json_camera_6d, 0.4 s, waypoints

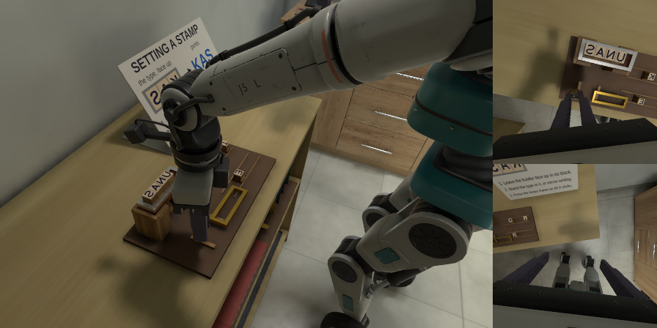R 205 -337 746, -5 73 68, 64 -50 59, 128. L -78 112 565, -6 73 68, 4 -68 73, 18. Base. Camera 545, 5 -73 -68
{"right": {"position": [0.205, -0.337, 0.746], "rotation": [-0.765, -0.468, 0.444, 0.642, -0.495, 0.585], "gripper": 0.128}, "left": {"position": [-0.078, 0.112, 0.565], "rotation": [-0.998, -0.068, -0.011, 0.038, -0.678, 0.734], "gripper": 0.018}, "base": [0.000, 0.000, 0.000]}

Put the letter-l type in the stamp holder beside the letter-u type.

{"right": {"position": [0.205, -0.337, 0.746], "rotation": [-0.765, -0.467, 0.444, 0.642, -0.495, 0.585], "gripper": 0.128}, "left": {"position": [-0.119, 0.002, 0.575], "rotation": [-0.694, 0.461, -0.553, -0.718, -0.498, 0.486], "gripper": 0.012}, "base": [0.000, 0.000, 0.000]}
